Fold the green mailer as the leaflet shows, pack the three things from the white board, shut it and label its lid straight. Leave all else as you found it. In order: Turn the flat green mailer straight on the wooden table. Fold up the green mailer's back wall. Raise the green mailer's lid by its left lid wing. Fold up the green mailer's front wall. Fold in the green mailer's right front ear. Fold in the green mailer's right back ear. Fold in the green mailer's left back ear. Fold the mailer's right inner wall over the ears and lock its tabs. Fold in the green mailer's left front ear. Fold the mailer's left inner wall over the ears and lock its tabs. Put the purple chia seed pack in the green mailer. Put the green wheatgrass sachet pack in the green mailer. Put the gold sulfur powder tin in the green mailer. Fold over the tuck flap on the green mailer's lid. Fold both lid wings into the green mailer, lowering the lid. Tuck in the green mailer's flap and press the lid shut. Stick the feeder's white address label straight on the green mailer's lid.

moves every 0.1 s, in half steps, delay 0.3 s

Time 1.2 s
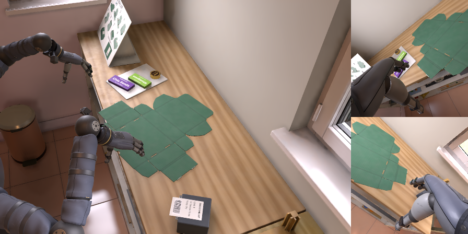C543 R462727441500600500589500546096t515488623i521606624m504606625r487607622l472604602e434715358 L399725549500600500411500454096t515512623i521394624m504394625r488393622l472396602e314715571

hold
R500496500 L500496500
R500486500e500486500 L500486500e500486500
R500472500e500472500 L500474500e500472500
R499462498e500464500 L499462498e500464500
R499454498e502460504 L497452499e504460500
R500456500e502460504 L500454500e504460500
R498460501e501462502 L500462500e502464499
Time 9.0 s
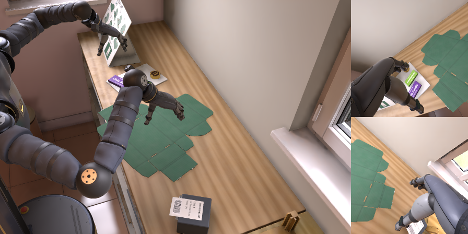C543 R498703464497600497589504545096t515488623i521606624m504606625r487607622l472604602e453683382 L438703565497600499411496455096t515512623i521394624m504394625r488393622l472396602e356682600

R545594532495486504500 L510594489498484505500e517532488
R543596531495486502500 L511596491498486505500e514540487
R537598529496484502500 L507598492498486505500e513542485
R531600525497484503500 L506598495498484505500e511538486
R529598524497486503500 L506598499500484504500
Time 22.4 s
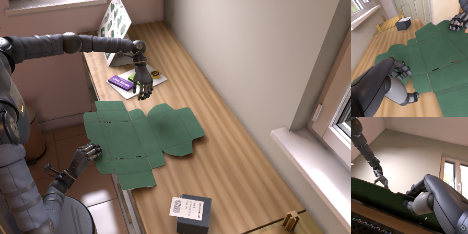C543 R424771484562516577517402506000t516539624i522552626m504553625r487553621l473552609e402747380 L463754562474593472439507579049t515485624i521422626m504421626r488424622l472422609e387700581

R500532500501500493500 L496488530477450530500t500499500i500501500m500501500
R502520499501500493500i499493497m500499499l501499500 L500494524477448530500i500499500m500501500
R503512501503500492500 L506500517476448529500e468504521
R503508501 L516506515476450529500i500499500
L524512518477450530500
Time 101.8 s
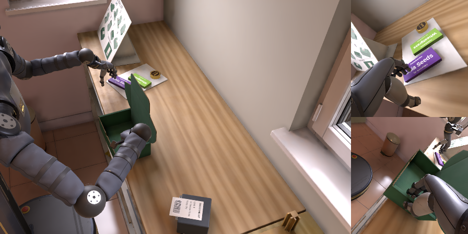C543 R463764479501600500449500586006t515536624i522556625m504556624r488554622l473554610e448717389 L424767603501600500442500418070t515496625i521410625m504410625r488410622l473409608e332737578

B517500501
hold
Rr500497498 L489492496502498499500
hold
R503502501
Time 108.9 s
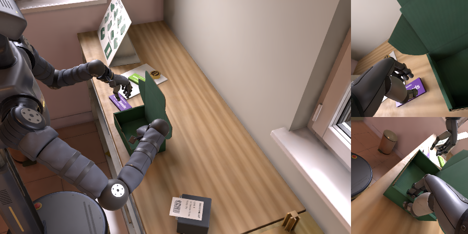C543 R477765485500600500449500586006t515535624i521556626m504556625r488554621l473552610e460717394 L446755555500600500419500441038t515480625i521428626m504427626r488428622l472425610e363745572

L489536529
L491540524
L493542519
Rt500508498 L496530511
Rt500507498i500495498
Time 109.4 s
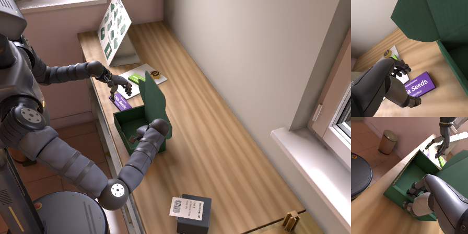C543 R477765485500600500449500586006t515535624i521556626m504556625r488554621l473552610e460717394 L442765566500600500419500441071t515496625i521411625m504410625r488410622l473411609e349743576

hold
hold
hold
L500500500
L502500499
hold
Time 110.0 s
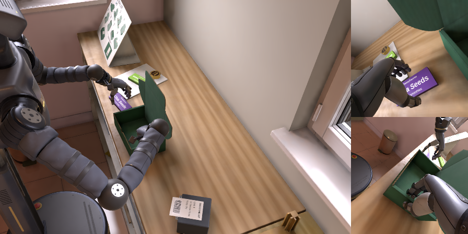C543 R477765485500600500449500586006t515535624i521556626m504556625r488554621l473552610e460717394 L442770567500600501419500441071t515496625i521411625m504410625r488410622l473411609e347743575

hold
Rt501508498 L501508497
L501516497497500499500
L501520497
L501520497
L503520497
L503518497
L502510499
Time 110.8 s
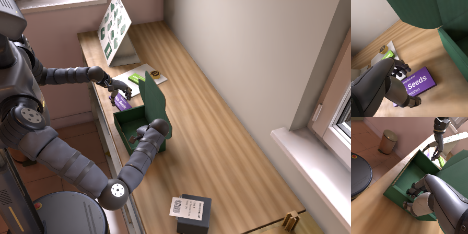C543 R477765485500600500449500586006t515535624i521556626m504556625r488554621l473552610e460717394 L442773567500600499419500441071t515496625i521411625m504410625r488410622l473411609e346744574

L500504500
hold
hold
Lt500497500i500505500m500505500r500505500l499503500
Ll499503500
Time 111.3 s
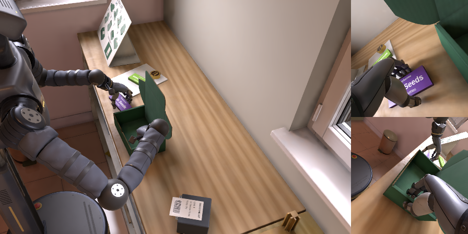C543 R477765485500600500449500586006t515535624i521556626m504556625r488554621l473552610e460717394 L443776566501600500419500441071t515496625i521411625m504410625r487410622l473411609e346745573

Lt500497500i500505500m500505500l499502500
L498502501t500497500i500505500m500505500r500505500l499498499
Lt500497500i500505500m500505500r500505500l499497498
Lt500497500i500505500m500505500r500505500l499495498
Lt499497500i500505500m500505500r500505500l499492498
Lt500501500i500501500m500505500r500505500
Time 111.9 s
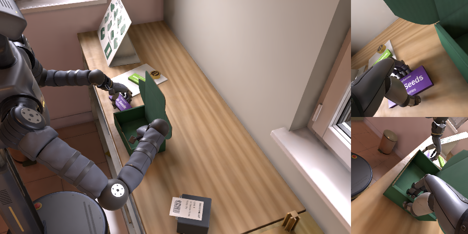C543 R477765485500600500449500586006t515535624i521556626m504556625r488554621l473552610e460717394 L443776566501600500419500441061t515493625i521417625m504416625r487413622l473417611e346745573

Lt500498500i500501500m499500500r500507500
Lt501491500i500503500m500500499
Lt501484499i500507499m500501500r500501500
Lt500485499m500503500r500502500
L500498500t499485499i499508499m500504500r500503499
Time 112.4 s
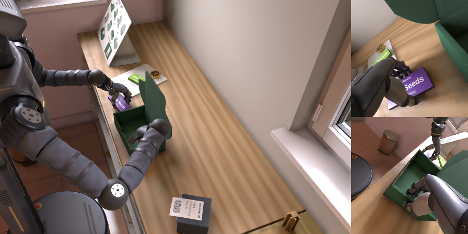C543 R477765485500600500449500586006t516535624i521556626m504556625r488554621l473552610e460717394 L443777566500600499419500441056t515493625i521421626m504421625r487422622l472410609e346745573

L500494500t499485498i499509499m500505499
L500482500
L500466500i500509499e512492512
L504444489e524492513
L507422473500504500500
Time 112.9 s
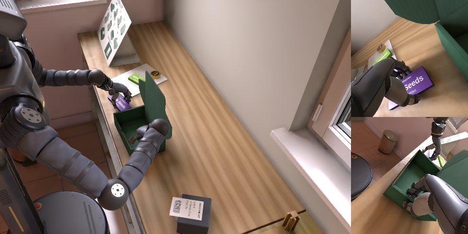C543 R477765485500600500449500586006t516535624i521556626m504556625r488554621l473552610e460717394 L443776566500600499419500441053t516490625i521422625m504422625r487422622l472410609e346745573

R500500500 L516416453500508500500
L527426433501510502500
L537446417501510502500
Rt500507498m500499499 L545468407500510500500
L547486401498508501500
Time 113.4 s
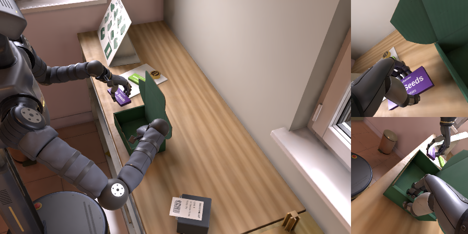C543 R477765485500600500449500586006t516535624i521556626m504556625r488554621l473552610e460717394 L445758559501600500417500444053t516490624i521422625m504422625r487422621l472410609e360744574

L548496397498508501500
Rt500508498 L549500396500510500500e573502443
L548502399500510500500e567496443
Rm500498499 L545512407500508500500e551498444
L541532416e532504446
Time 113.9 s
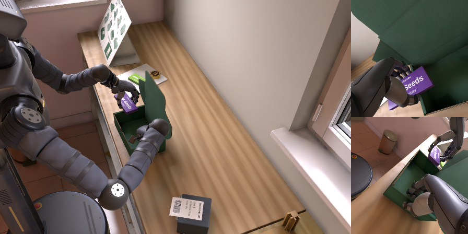C543 R477765485500600500449500586006t515535624i521556626m504556624r488554621l473552610e460717394 L456752536500600499413499450053t516490624i521422625m504422625r487422621l472410609e379747562

L530556436499502498500
L517574464
L506580484
L500572496
L498554501
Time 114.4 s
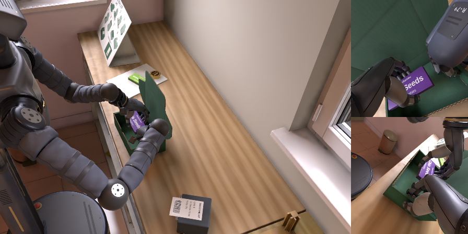C543 R477765485500600500449500586006t515535625i521556626m504556624r488554621l473552610e460717394 L468759512500600500410500456053t516490624i521422625m504422625r487422621l472410609e391747547

L500532500
L500514500
Rt500507498m500499500
Lt498485499r501503500
hold
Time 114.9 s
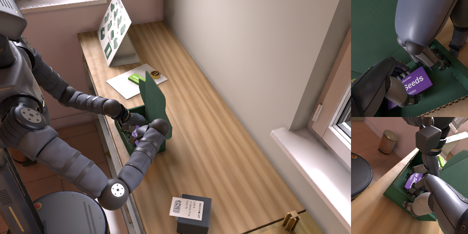C543 R477765485500600500449500586006t515535625i521556626m504556624r488554621l473552610e460717394 L469776509500600500410500456053t516490624i521422625m504422625r487422621l472410609e384750546

Rr500499499
Lt500492500i500504500m500502500r500501500
L500498500t501500500i500499500m500500501r499500500
Rt500506498i499495499 Lt501501500i500498500m500498500r500499500l500499499
Rr501500500 Lt501502500i500497500m500497500r500497500l500497499
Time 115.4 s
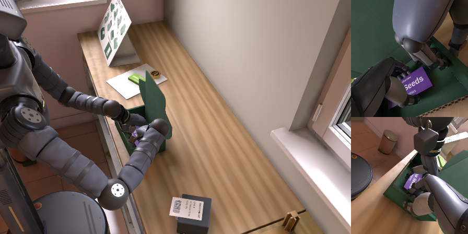C543 R477765485500600500449500586006t515535625i521556626m504556624r487554621l473552610e460717394 L469776509500600500410500456053t514490625i521423625m504422625r488422622l472410609e384751546

L500496500t500503500i500496500m500496500r500496500l500496498
L500494500t500507500i500490500m500491500r500490500l500493497
L500486500t500504500
L499472503t500501500l499497499
L491446519l499500500e515490518
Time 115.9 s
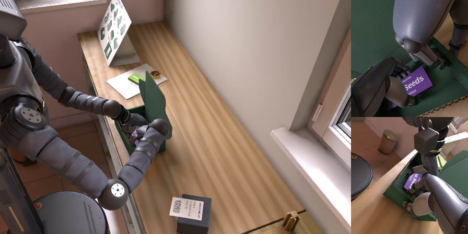C543 R477765485500600500449500586006t515535624i521556626m504556624r488554621l473552610e460717394 L469776509500600500410500456059t516493625i521419626m504419625r487419622l473408608e384750546

L480414542500498500500r500499500l499502501e514484535
L463412569500494500500
L450432593500490500500
R506500504500502500500 L441460608501488502500
R519500507 L439484613499486503500
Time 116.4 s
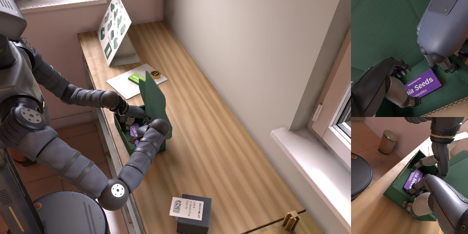C543 R477765485500600500449500586006t515535624i521556626m504556624r488554621l473552610e460717394 L467763514501600500411500455070t515496625i521411626m504411625r487411622l472407608e387748549

R532500512500504500500 L439498613499486503500e420490570
R545500517500506500500 L438502614501488502500e411484571
R553500520 L440500611502488499500e411480560
R553500520500504500500 L448500603500486500500e417478549
R550500517500506500500 L462504601500486500500e431474540
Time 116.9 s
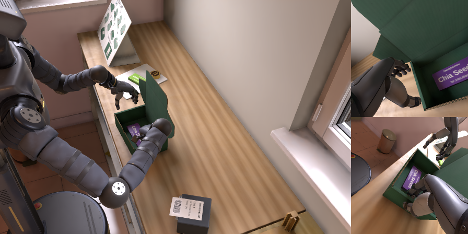C543 R480765486500600500450500587006t515534624i521555626m504556624r488555621l473553610e461717396 L451753542500600499416499445070t515496625i521410626m504411625r487410622l472408608e372746566

R542500514 L480510601501486502500e446474536
R528500509499504498500t501507498i500498499m500501500r499500500l500498499 L502518605501486502500
R513500505 L525526612502486499500
R505500502 L542532617502486499500
Rt501509498i500496499m500499500r500499500l499498499 L558536618500486500500
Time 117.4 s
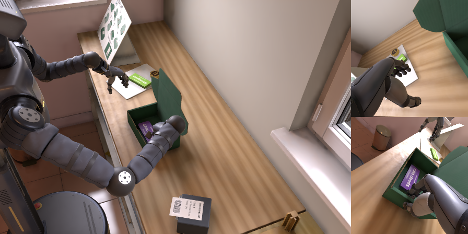C543 R494765491500600500454500589006t515534625i521555626m504556624r488555621l473554610e465716406 L439754571500600499424499435070t515496625i521410626m504411625r487410622l472408608e351740580

Rt501510498 L576540619500486500500
Rt501510497i500495498l500498499 L591546619502486499500
Rt501509497r500498499 L576536590502490499500
Rt501507498i500496499 L538516540
Ri500497499r500499500 L510502507
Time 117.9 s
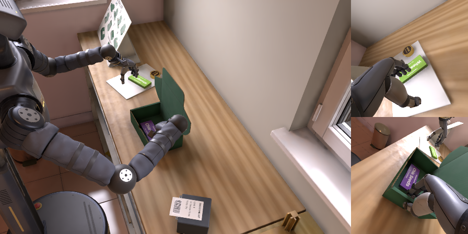C543 R495765492500600499455501589006t515534625i521555626m504556625r487555621l472553609e465716407 L452763603500600498433499426070t515496625i521410626m504411625r487410622l472408608e358737583

Ri499496499l501499500
hold
Rt500507498
hold
Ri500497499r501498499 L502502499
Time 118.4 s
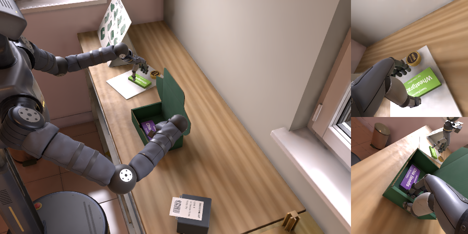C543 R495765491500600499455501589006t515534625i521556626m504556625r487555622l472553609e465716407 L462768616500600499436499423070t515496625i521410626m504411625r487410622l472408608e368735583

Rt500506499
Rr500499500 L500502500
hold
Rt500505498
Rt500504499m500501500 L500500500
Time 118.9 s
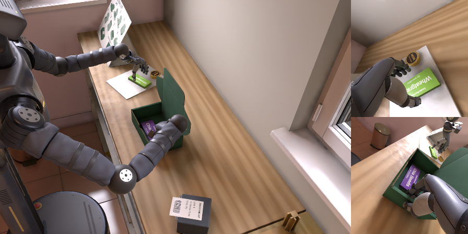C543 R495765492500600500455501589007t515534625i521556626m504556625r488554621l473553609e465716407 L462768615500600499436499423070t515496625i521410626m504411625r487410622l472408608e368735583

Ri500498499 L500508500
Ri500497499 L499516498502498499500
Rt500506498 L499520498
Rm500499500r500498499 L497520499
L497520499
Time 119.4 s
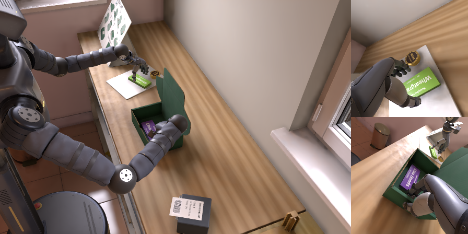C543 R495765492500600499455501589007t515534625i521556626m504557625r487554622l473553609e465716407 L462770615500600499436500423070t515496625i521410626m504411625r487410622l472408608e368735583

Rt500507498i500496499 L499518498
Rt501508498 L499510498
hold
Ri499496498 L500500500
Rt500507498
